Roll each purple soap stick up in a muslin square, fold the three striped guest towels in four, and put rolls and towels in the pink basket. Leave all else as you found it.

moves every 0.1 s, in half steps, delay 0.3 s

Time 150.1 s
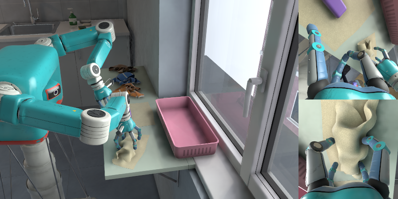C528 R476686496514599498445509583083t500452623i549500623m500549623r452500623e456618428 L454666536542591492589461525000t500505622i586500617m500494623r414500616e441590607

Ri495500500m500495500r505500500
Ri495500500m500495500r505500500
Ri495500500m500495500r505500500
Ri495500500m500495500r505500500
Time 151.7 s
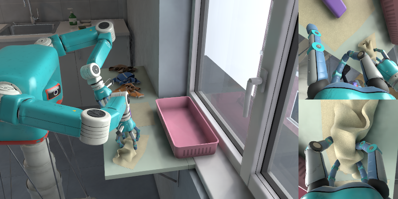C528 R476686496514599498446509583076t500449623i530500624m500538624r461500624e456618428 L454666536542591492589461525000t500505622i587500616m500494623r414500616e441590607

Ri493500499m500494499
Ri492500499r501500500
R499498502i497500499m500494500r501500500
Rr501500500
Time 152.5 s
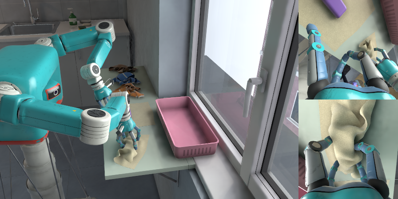C528 R476686496514599498445510583072t500447623i527500624m500533624r457500624e456618428 L454666536542591492589461525000t500505622i587500616m500494623r414500616e441590607

Rm500493499r500500499
Rm500493499
Rm500493499
Rm500493499r501500500
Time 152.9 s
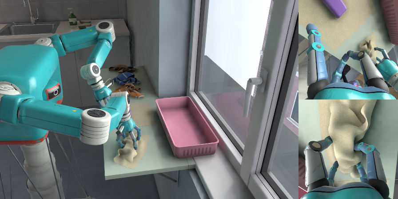C528 R476686496514599498445509583070t500447623i527500624m500531624r455500623e456618428 L454666536542591492589461525000t500505622i587500616m500494623r414500616e441590607

Rt500504500i496500499m500494498r504500500
Rt500511500i488500496m500487495r513500499
Rt500516499i481500492m500480492r521500497
Rt500518498i478500490m500477490r525500496
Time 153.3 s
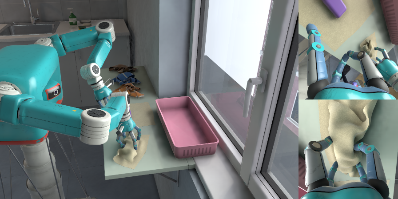C528 R476686497514599498445509583068t500448623i526500624m500529624r453500623e456618428 L454666536542591492589461525000t500505622i587500616m500494623r414500616e441590607

Ri478500490
Rt500517498
hold
hold
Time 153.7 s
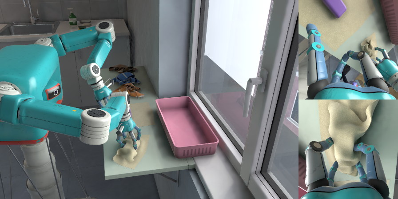C528 R476686496514599498445509583062t500451623i525500623m500527623r455500623e456618428 L454666536542591492589461525000t500505622i587500616m500494623r414500616e441590607

hold
hold
hold
hold
R498498499
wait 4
R498496499500500504500
R497492501501498512500
R497490501503498517500
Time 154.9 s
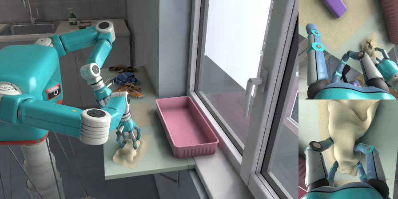C528 R476686496514599498445509583063t500450623i524500623m500527623r456500623e456618428 L454666536542591492589461525000t500505622i587500616m500494623r414500616e441590607

R496488500504498522500
R496488500505498525500
R496488500505498525500
R496488500504498524500
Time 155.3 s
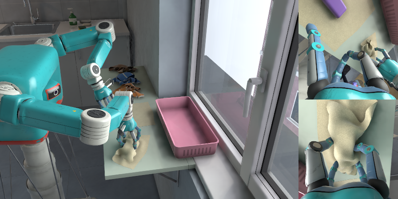C528 R475684496501600500444500583063t500451623i524500623m500527623r456500623e456619428 L454666536542591492589461525000t500505622i587500616m500494623r414500616e441590607

R496488500504498524500
R496488500504498524500
R495490502504498522500
R495492502504498522500
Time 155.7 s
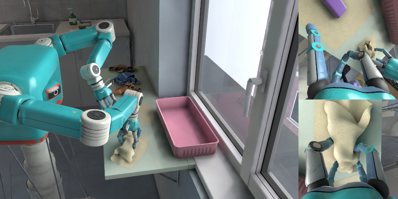C528 R474683496484599503444488582063t500451623i524500623m500527623r456500623e456620428 L454666536542591492589461525000t500505622i587500616m500494623r414500616e441590607

R496492500504498524500
R496492500504498524500
R496494500502496523500
R496494500502496523500
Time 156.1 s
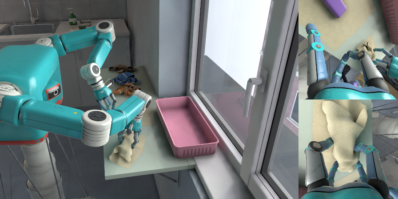C528 R473681497463593506446473580063t500451623i524500623m500527623r456500623e456622432 L454666536542591492589461525000t500505622i587500616m500494623r414500616e441590607

R495494502504498524500
R495494502504498524500
R496496500502498523500
R495496502502498523500
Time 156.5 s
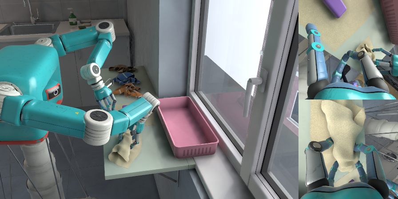C528 R472681497449586507450463578063t500451623i524500623m500527623r456500623e456624435 L454666536542591492589461525000t500505622i587500616m500494623r414500616e441590607

R495496502504498524500
R496496500502498519500r523500495
R496496500501498512500
R497496501502498505500
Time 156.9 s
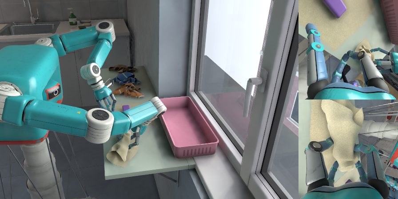C528 R471680497432572508458451576063t500451623i524500623m500527623r456500623e455628444 L454666536542591492589461525000t500505622i587500616m500494623r414500616e441590607

R498496499
hold
hold
hold
